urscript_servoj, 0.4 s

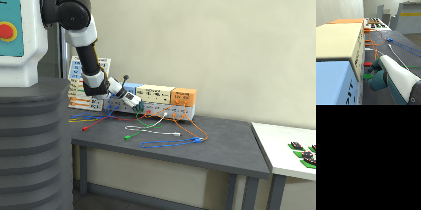R joints 34 11 43 -42 -84 152, 516 -497 64, 40 -46 -80, -75 -66 1, 2, tips 9 35 123, 16 60 126, 7 45 62, -10 43 56, -22 42 51. Torso joints 417. Base. Camera -746 -254 395, 94 -26 -23, -25 -97 6
servoj([0.5965, 0.1888, 0.7586, -0.7369, -1.4635, 2.6526])
rq_move(250)
set_thumb([0.009, 0.035, 0.123])
set_index([0.016, 0.060, 0.126])
set_middle([0.007, 0.045, 0.062])
set_ring([-0.010, 0.043, 0.056])
set_little([-0.022, 0.042, 0.051])
set_torso([0.417])
set_base([0.000, 0.000, 0.0000])

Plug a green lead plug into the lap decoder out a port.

servoj([0.5953, 0.1900, 0.7632, -0.7322, -1.4623, 2.6542])
rq_move(212)
set_thumb([0.012, 0.024, 0.124])
set_index([0.015, 0.071, 0.126])
set_middle([0.007, 0.045, 0.064])
set_ring([-0.010, 0.042, 0.058])
set_little([-0.022, 0.042, 0.053])
set_base([0.000, 0.000, 0.0001])
